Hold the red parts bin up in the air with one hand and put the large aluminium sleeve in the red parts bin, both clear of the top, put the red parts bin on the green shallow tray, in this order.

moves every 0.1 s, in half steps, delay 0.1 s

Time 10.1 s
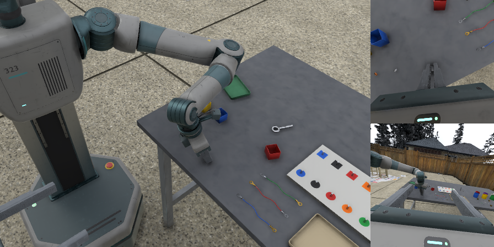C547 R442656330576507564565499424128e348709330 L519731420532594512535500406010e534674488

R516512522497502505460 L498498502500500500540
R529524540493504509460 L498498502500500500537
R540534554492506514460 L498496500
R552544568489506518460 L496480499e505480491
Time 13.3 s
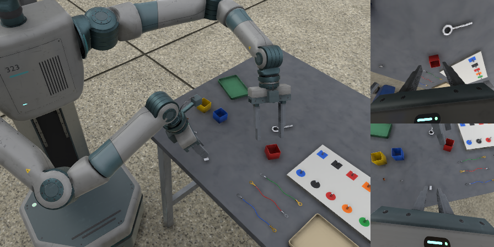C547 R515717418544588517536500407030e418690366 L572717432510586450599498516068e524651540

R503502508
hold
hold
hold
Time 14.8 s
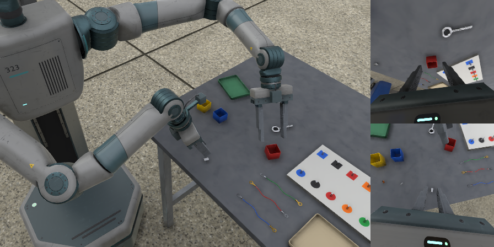C547 R516719420543589516535500406030e419689368 L574719432511585448598500521068e524651540

R509550503 L500546476500500498500
R509546503500498500500 L500542478
R509538505 L501534482
R507530505 L500526486
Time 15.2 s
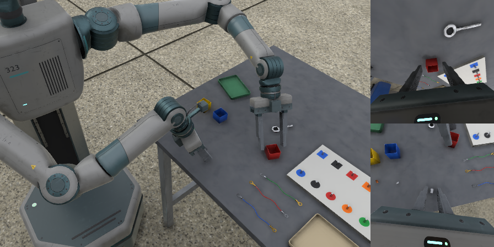C547 R518726420542589516535500406030e419692369 L574726428511585448598500520068e525653537

R507522505 L500520488
R502514502 L499512492
L499506496
R498500500
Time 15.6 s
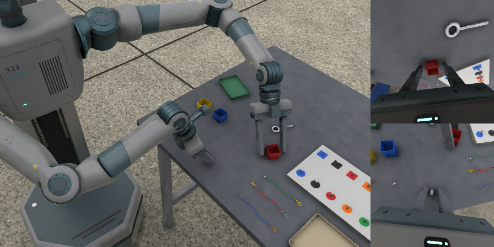C547 R519730420542589516536500407030e419693370 L575729426511585448598500520068e526655535

hold
hold
R498498500500500500470 L498496500500500500460
L498496500500500500460
L496496501500500500460
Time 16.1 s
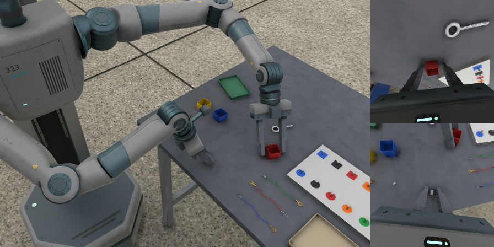C547 R519730420542589516536500407012e419693370 L575730426511585448598500520047e527655534

L496496499500500500490
L496494501500500500490
L498480500500500500490
R496496501 L496462501
R496480501 L490432500500502500500
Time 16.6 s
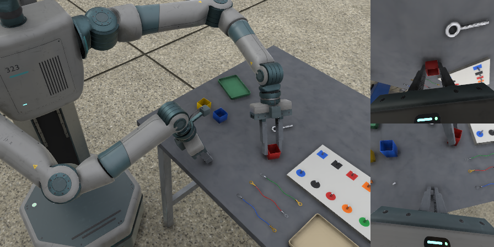C547 R519730420542589516536500407010e419693371 L575729426511585448598500520039e527655534

R496460501500498500500 L476410500500508500500
R496424501500494500500 L441410500502520500500
R494396501498490500500e524444498 L404426498504532499500
R492372501498482500500e528414485 L374448499508540499500
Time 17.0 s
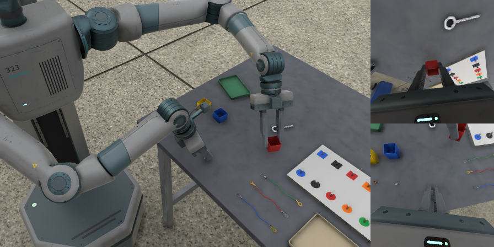C547 R519726420542589517537500407010e420691370 L572718426509585448599500517039e526653537

R488364502498476502500e527396477 L360460500508546499500
R484372503498466502500e522396476 L354468501508548501500
R481390505498458502500e516400477 L352470499508548501500
R479410506500452502500e511410480 L352472499508548501500
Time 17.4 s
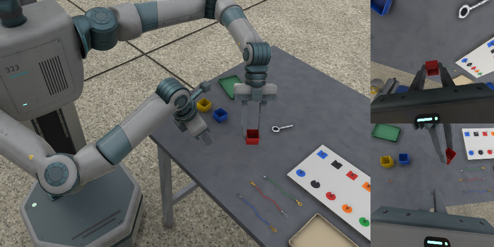C547 R518705420539590520547499412010e424676366 L551710426499587450600498494039e524650540

R478426504500450502500e507422485 L352472499508548501500
R476436504500452502500 L354472501508548501500
R473448507500454502500e505446495 L358474502506548501500
R462470515498460502500e498462490 L373476504506542501500
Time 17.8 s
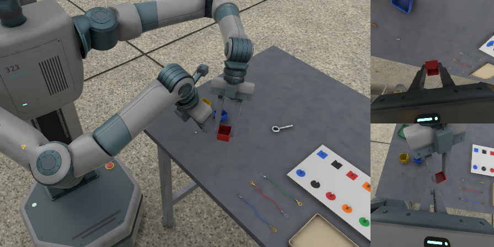C547 R515693421531590530569500428010e425663363 L528706426487589456595498469039e524649540

R451494523498468502500e493480485 L391478502506536501500
R449510525498478500500 L417482502504528501500
R459514521500486500500 L441488500504520501500
R472510515 L464492500
